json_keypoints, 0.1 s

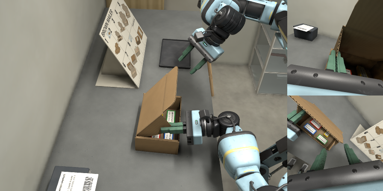R 484 -91 250, 54 -4 -84, 64 -63 44, 50. L 566 85 113, 99 -6 -16, -6 -100 4, 2. Base. Camera 638 799 901, 0 -74 -67, -100 0 1
{"right": {"points": [419.7, -85.9, 351.4, 461.5, -68.8, 234.8, 506.3, -113.2, 265.5]}, "left": {"points": [448.0, 93.0, 131.4, 565.6, 74.4, 113.0, 566.9, 96.4, 112.1]}, "base": [0.0, 0.0, 0.000]}

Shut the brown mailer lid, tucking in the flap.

{"right": {"points": [443.0, -65.3, 380.6, 474.5, -57.7, 259.8, 530.2, -84.2, 293.0]}, "left": {"points": [448.8, 93.1, 130.4, 566.5, 76.7, 111.1, 567.5, 96.6, 110.4]}, "base": [0.1, 0.1, 0.000]}
